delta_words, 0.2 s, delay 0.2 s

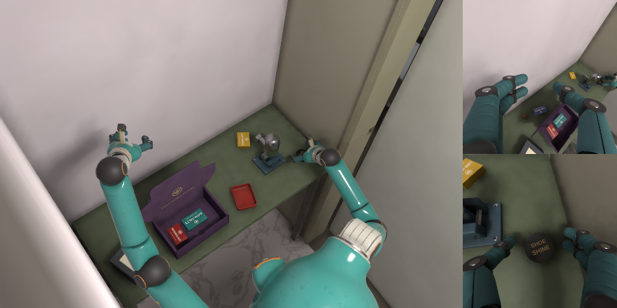R 331 1625 1042, -26 76 60, 86 -10 50, 77, tips 0 -48 145, 12 46 147, -12 45 146. L -249 1156 777, 6 59 81, 100 0 -7, 40, tips 0 29 146, 12 -27 147, -12 -27 147. Base. Camera 1660, 2 85 53, 100 -3 0

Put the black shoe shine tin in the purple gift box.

R left 1 down 17 close 9t500507500i500494500m500494500 L right 0 open 1t500500500i500500500m500500500
